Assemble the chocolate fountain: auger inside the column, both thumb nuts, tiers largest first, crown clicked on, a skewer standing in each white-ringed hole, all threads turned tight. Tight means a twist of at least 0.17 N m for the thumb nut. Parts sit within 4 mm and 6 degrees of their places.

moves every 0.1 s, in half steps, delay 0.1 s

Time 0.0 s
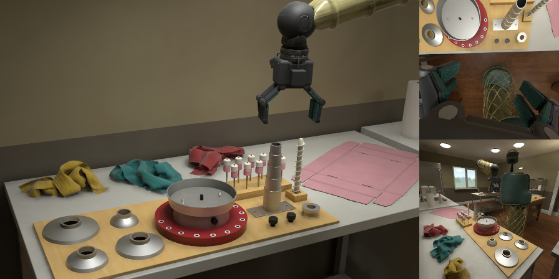C519 R551589552500600501599500516112e665502580

hold
R504504512
R510510530500498500460
R518520554500494500460
R525528576500492500460
R528532589500490500471
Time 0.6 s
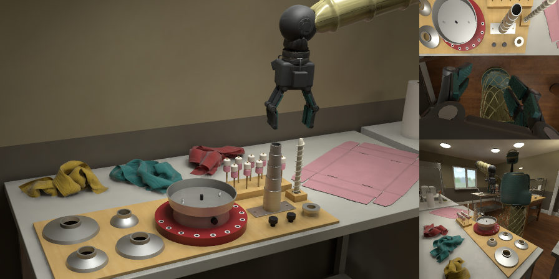C519 R554593563500600501598500520066e670507584

R528532592500488500500
R528532592500486500500e535536526
R529534594500486500500e535534523
R530534593500486500500
R532534594502486499500
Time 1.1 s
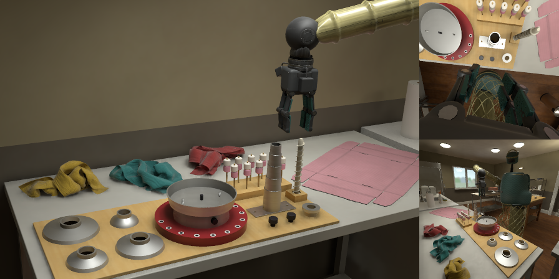C519 R562602590500600500595500532050e680518592

R530534593503486500500
R529532594503486500500
R529532591500488500500
R527532588500490500500
R524528577502492499500
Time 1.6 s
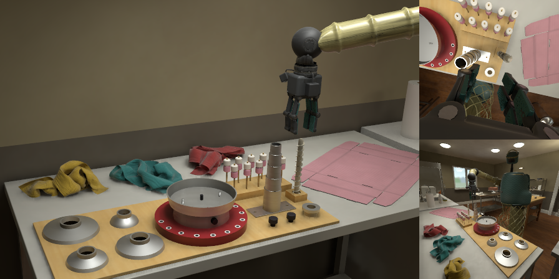C519 R570611615500600499590500543049e686529598

R519524561502494499500
R513520540
R506520518
R502516506
hold
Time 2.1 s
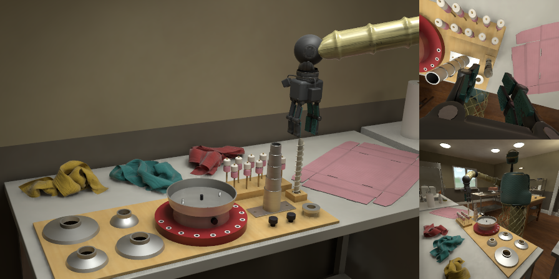C519 R573617625501600500589499546050e687534599

hold
R499498498
hold
R497504500501498502500
R494520499
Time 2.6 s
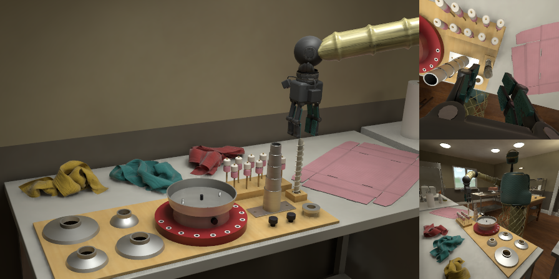C519 R573617625500600500589500546049e688535599

R493536498
R496546498
R497548500
R499538498
R499522498
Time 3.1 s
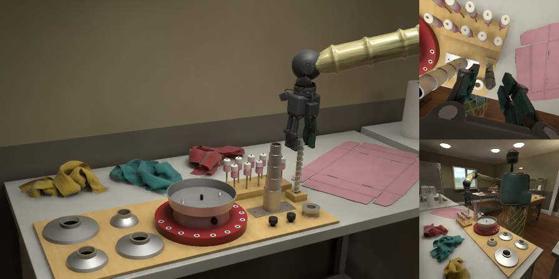C519 R571628625500600500589500546050e686540601

R500510497
hold
R500500500
R498498501500500500460
hold
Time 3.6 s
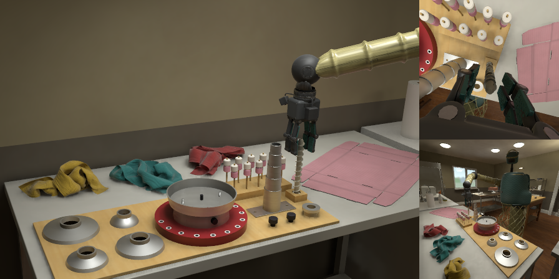C519 R572629625500600500589500546043e686541601

R500500500
hold
R500496500
R500478500
R500454500
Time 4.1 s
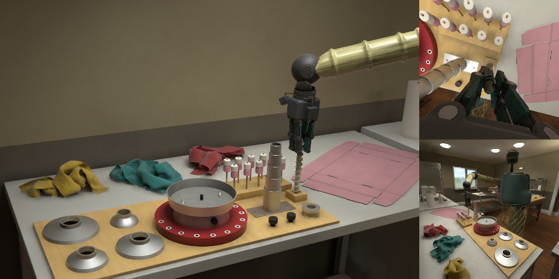C519 R571628625500600500589500547018e686540601

R499428498
R499410498e509450486
R500400500e506450485
R500398500e505450484
R501398502
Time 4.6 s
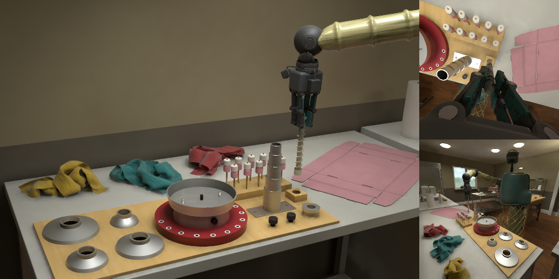C519 R572604625500600501588500547018e688528597

R498398501
R498404501
R500412500
R500426500
R500440500
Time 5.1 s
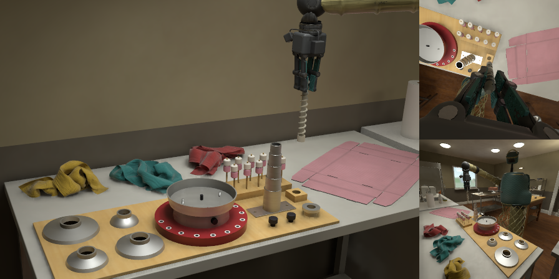C519 R572578625500600500588500547018e688517593

R500458500
R498474501
R497488500
R499496498
hold
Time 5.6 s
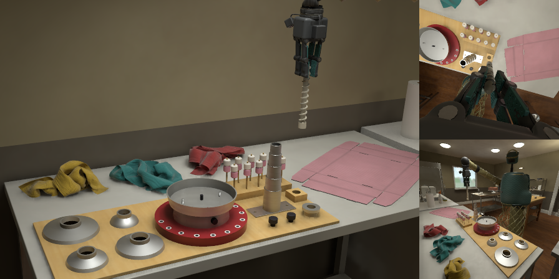C519 R571572625500600500588500547018e688515592

hold
B500500501
B501500506
B504500516
B507500527
R494502502 B509500538
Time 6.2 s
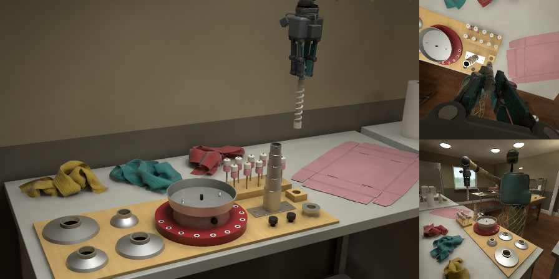C519 R564572623500600500586500551018e681515595

B510500547
R496500498 B512501555
B514501563
R496500498 B516501568
B517501573
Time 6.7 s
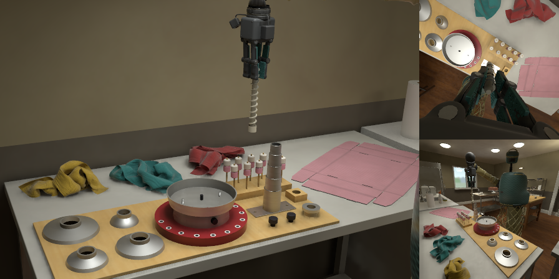C519 R525572607500600500573500568018e646515606

R499500498500498500500 B518501576
B518501578
B518501578
B517501576
R499500498 B517501573
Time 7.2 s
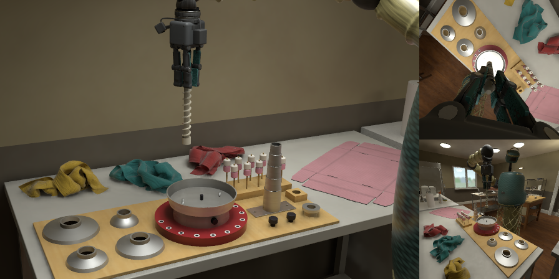C519 R481572575500600500549500587018e597515608

B516501568
B514501562
R503498500 B512501554
B511501546
B509501536
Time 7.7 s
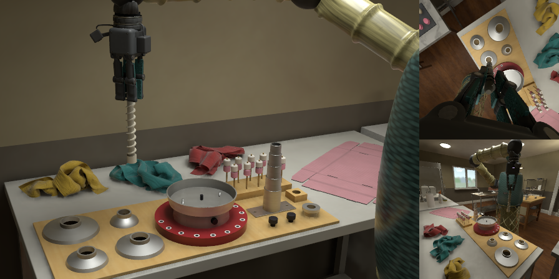C519 R455572541500600500528500596018e560515600

R501498502498502501500 B506501526
R502498503 B503500515
R505498504
hold
hold
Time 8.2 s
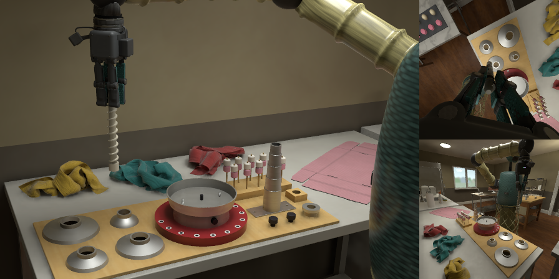C519 R450572534499600500524500597018e553515598

hold
hold
hold
hold
hold
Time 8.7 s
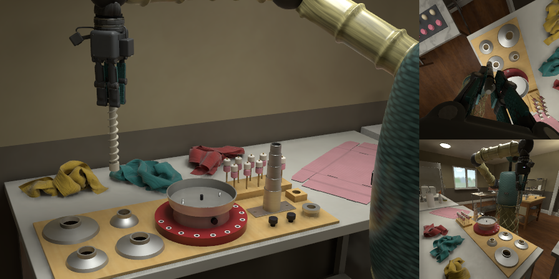C519 R450572534499600500524500597018e553515598

hold
hold
R514508512500504500500
R531518527500510500500
R550526545500518500500
R562534555500524500500
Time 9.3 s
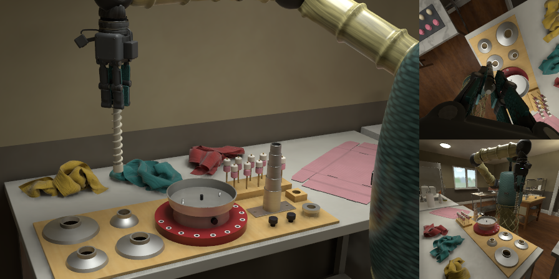C519 R455575538499600500529500596018e558515605

R566540557499530498500
R566540557500534497500
R564538557500534497500
R561536554502534499500
R560536555500536500500
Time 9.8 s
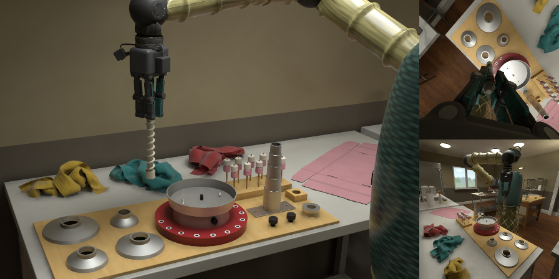C519 R472586554499600500557500582018e575515621

R561534554499536498500
R562536555500536497500
R564538557502534499500
R562538555500532500500
R562536555500528497500
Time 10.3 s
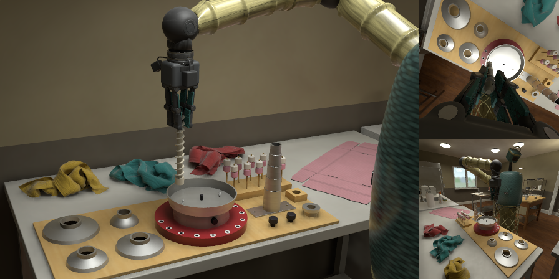C519 R489596570499600501581500559018e592517633

R554530547500520497500
R539526535500514500500
R523524520
R510520507502502499500
R501512502
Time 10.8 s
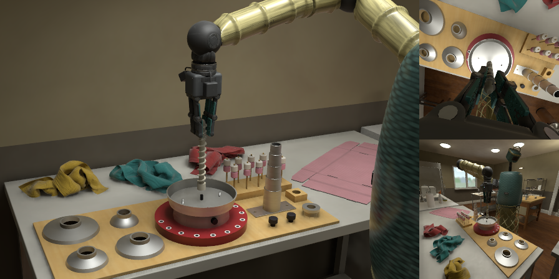C519 R500605580500600500589500547018e602520639

hold
hold
hold
hold
R499506498
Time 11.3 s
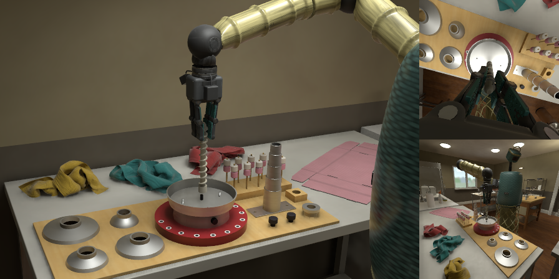C519 R500606581500600501589499546018e602520639

R500512500498500501500
R500514500
R500510500
R500506500
hold
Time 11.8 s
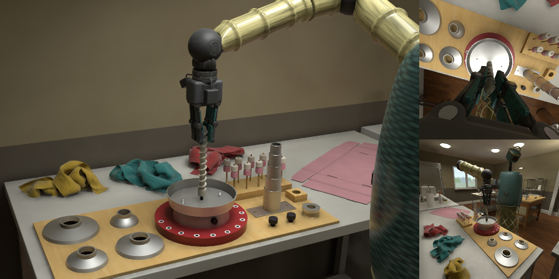C519 R500608581500600500589500546018e601522639

hold
hold
R500510500
R499520498500500500525
hold
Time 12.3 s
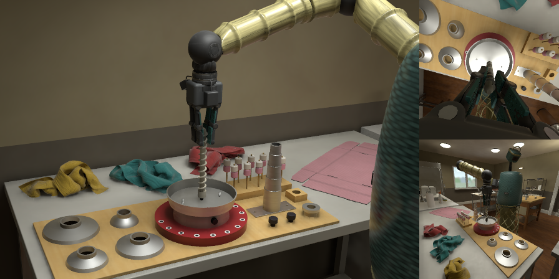C519 R500611581500600500589500546019e601523639

hold
R502498499
R502496499
R500480500
R501458502
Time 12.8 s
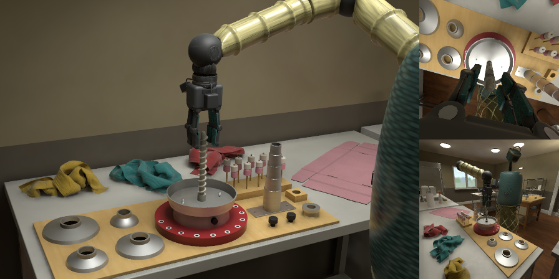C519 R500609581500600500589500546043e601522639

R522442509
R547440519500500500518
R571462531
R588492539
R592516541
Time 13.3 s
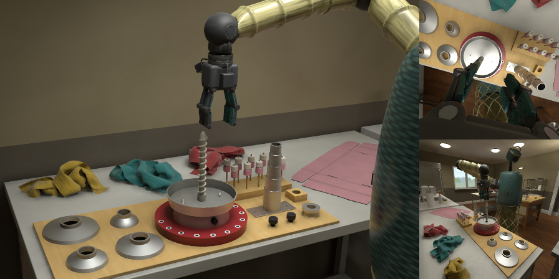C519 R515599587499600500589501546061e619519644

R590528539500500497500
R591534536
R589534538
R586532537
R581530534
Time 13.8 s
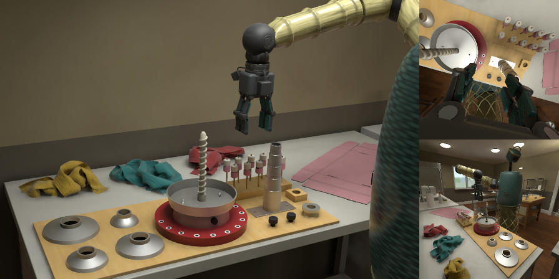C519 R539607599499600500589500546061e646529651

R566526527
R551524521
R530522513
R512518503
R503512500
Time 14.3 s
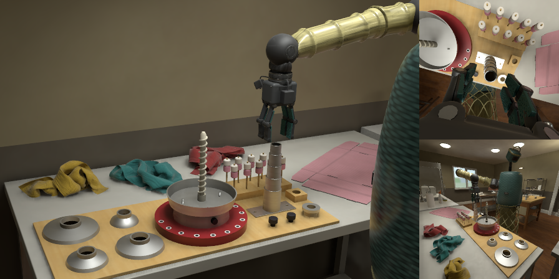C519 R551614604500600500589500546061e660536652

hold
hold
hold
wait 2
R498498497
hold
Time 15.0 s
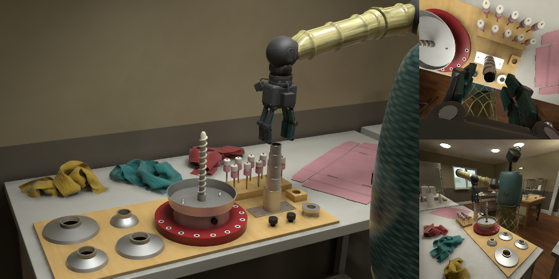C519 R551614604500600500589500546061e659536652

hold
hold
R500516500
R501532502
R501548502
R500556500
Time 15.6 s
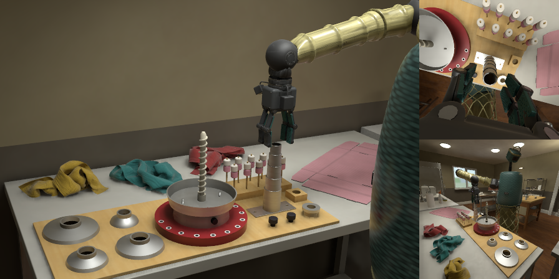C519 R551619604500600500589500546061e658538653

R502554499
R500542497500500500500
R500530497
R499520498
R500508500
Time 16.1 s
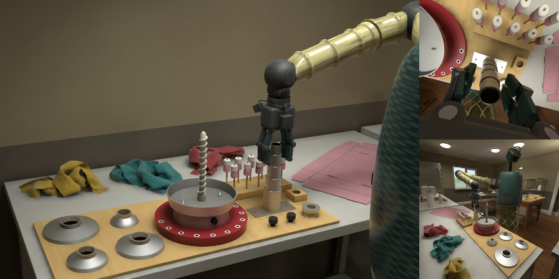C519 R551631605500600500589500546061e655541654

hold
R500500497
R500500497500500500460
R499498498500500500460
R499498498500500500460
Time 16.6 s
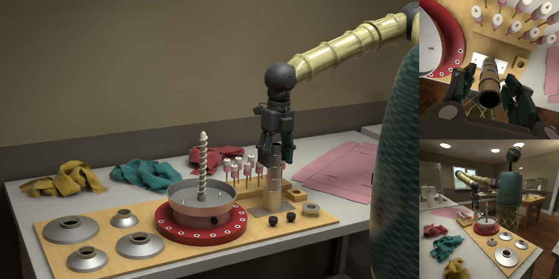C519 R551632605500600500589500546058e655541654

R499500498500500500470
hold
hold
R499496498
R499480498
R496456498
